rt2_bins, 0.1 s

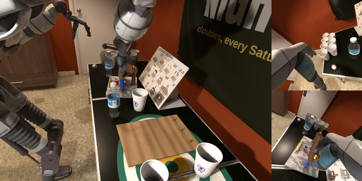R 542 97 182, 0 1 -100, 35 94 1, 26, tips 20 34 154, 34 80 154, 9 80 154. L 314 581 284, 2 2 -100, -87 -50 -3, 119, tips 21 14 152, 30 -130 154, 6 -130 154. Base. Camera 333 -845 624, 26 81 -52, 96 -28 5

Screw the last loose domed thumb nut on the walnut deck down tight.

0 128 128 128 130 128 95 237 128 133 126 128 125 127 127 126 128 128 128 128 128 128 128 0 128 128 128 128 128 128 128 128 128 128 128 128
